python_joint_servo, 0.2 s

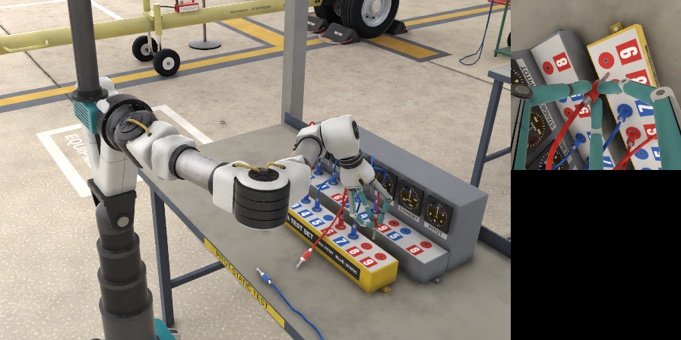R joints 121 83 -125 124 68 -74 -82, 539 -478 178, 36 -15 -92, -52 78 -34, 11, tips 0 -13 199, 7 4 198, -12 8 199. Torso joints 377. Base. Camera -408 -1311 1020, 49 72 -49, 83 -56 1
arm.servo_j([2.104, 1.457, -2.175, 2.164, 1.182, -1.285, -1.433])
arm.gripper.move(0.011)
arm.move_thumb(0.000, -0.013, 0.199)
arm.move_index(0.007, 0.004, 0.198)
arm.move_middle(-0.012, 0.008, 0.199)
torso.move(0.377)
base.move(0.000, 0.000, 0.000)

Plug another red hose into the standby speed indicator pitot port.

arm.servo_j([1.990, 1.351, -2.163, 1.937, 1.255, -0.941, -1.509])
arm.gripper.move(0.000)
arm.move_thumb(0.000, -0.005, 0.196)
arm.move_index(0.004, 0.003, 0.197)
arm.move_middle(-0.003, -0.002, 0.194)
